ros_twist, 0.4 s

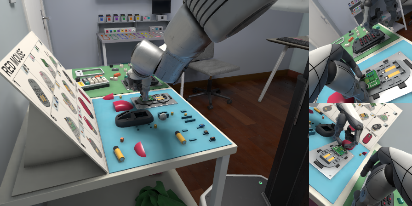R 476 -174 58, 11 12 -99, 85 50 16, 21, tips 15 25 122, 17 77 124, 7 47 81, -11 43 72. L 546 -23 32, -2 -20 -98, -40 90 -17, 2, tips 17 -37 122, 19 -64 124, 7 -46 80, -11 -44 71. Base. Camera 495 720 363, 1 -90 -44, -100 -1 0

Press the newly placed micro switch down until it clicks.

right_twist: {linear: {x: -0.001, y: 0.001, z: 0.001}, angular: {x: 0.00, y: 0.00, z: 0.00}}
right_gripper: {position: 0.020}
right_thumb: {thumb_x: 0.000, thumb_y: 0.000, thumb_z: 0.000}
right_index: {index_x: 0.000, index_y: 0.000, index_z: 0.000}
right_middle: {middle_x: 0.000, middle_y: 0.000, middle_z: 0.000}
right_ring: {ring_x: 0.000, ring_y: 0.000, ring_z: 0.000}
left_twist: {linear: {x: -0.001, y: 0.001, z: -0.043}, angular: {x: 0.00, y: 0.00, z: 0.00}}
left_gripper: {position: 0.002}
left_thumb: {thumb_x: 0.000, thumb_y: 0.000, thumb_z: 0.000}
left_index: {index_x: 0.000, index_y: 0.000, index_z: 0.000}
left_middle: {middle_x: 0.000, middle_y: 0.000, middle_z: 0.000}
left_ring: {ring_x: 0.000, ring_y: 0.000, ring_z: 0.000}
cmd_vel: {linear: {x: 0.000, y: 0.000}, angular: {z: 0.000}}
